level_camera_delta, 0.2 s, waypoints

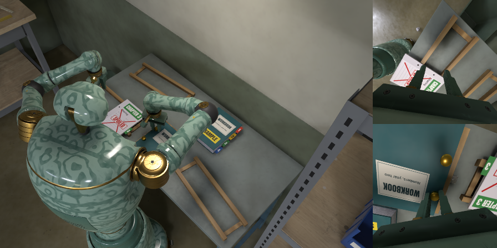R -140 1289 914, 0 100 0, -95 0 30, 20. L -423 1212 1093, 1 100 0, 37 0 93, 44. Base. Camera 1353, 1 81 59, 100 -1 0

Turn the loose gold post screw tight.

R501499500500558500480 L500500500 B500500500
